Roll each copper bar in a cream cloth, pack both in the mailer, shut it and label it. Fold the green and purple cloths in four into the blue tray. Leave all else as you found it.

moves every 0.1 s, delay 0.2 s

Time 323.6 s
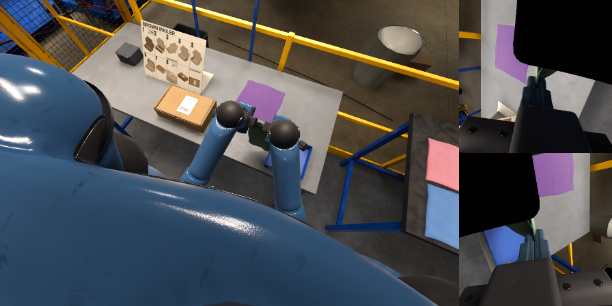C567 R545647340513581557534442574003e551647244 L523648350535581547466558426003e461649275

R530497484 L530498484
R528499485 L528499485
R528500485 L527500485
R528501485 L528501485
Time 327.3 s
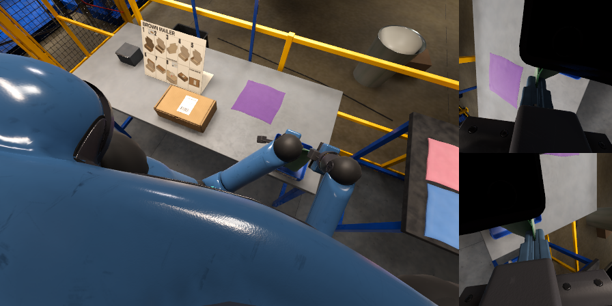C567 R580658320511581558535443574003e553649220 L558657330532582548464557426003e474647277

R502515505 L502515505
R503513508500501501500 L503513508
R505512512 L505512512
R507512513500500500500 L506512513
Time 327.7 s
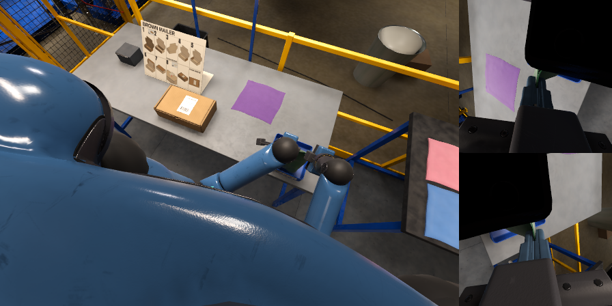C567 R580665322510581558536443574003e552649218 L559664332532582548464557426003e472648276

R507512513 L506512513
R506512513 L506512513500500501500
R505511512 L506511512
R505511511 L505511511
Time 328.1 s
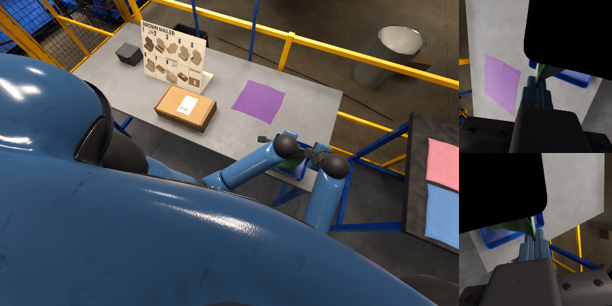C567 R583671328510581558536443574003e553649222 L562670338532582547464557426003e473647277

R506511511499500500500 L505512511499500500500
R506512512 L505512512
R505512512 L506511512
R505512512500500501500 L505512512
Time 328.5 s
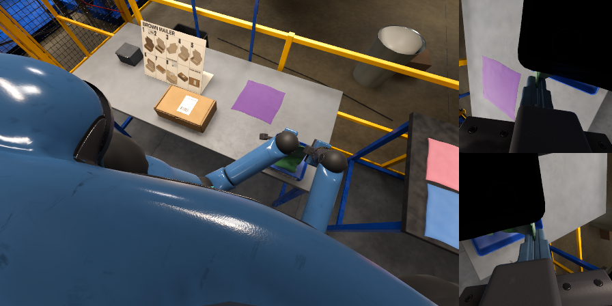C567 R586676333510582557536444574003e555649226 L564675343532583547464556425003e476646280

R505512511 L505512511
R505512511499500500500 L505512511499500500500
R505512511 L505512512
R505512512 L505512512
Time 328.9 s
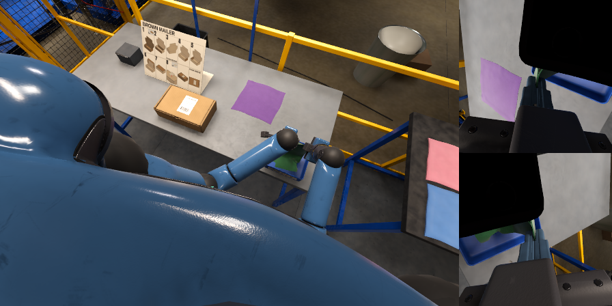C567 R588682339509582557537444574003e556649231 L567681348531583546464556425003e479645282

R506512512 L506511512
R506512511 L505512511
R505511511499500501500 L505512511499500501500
R504510510 L505510510
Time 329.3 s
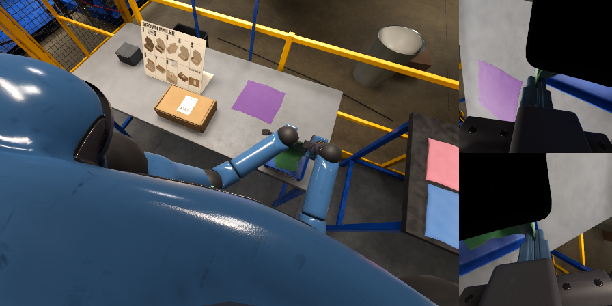C567 R590687344510582556536445575003e558648235 L569687354531583546464555425003e482644285

R504508509 L504509508
R503507506 L502506506
R502504504 L501504504
hold
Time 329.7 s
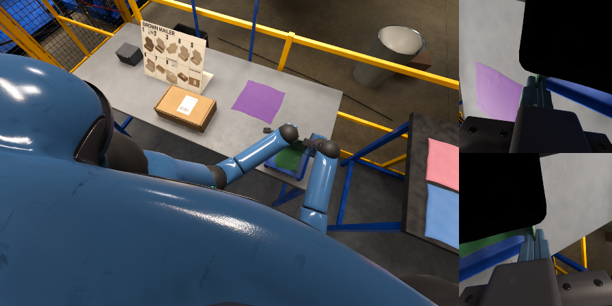C567 R592692348509583555537446576003e560648240 L571691358531584545463554424003e485642288

hold
L500499500
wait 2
R499496497 L499496497
R497492494499500500500 L497492494499500500500
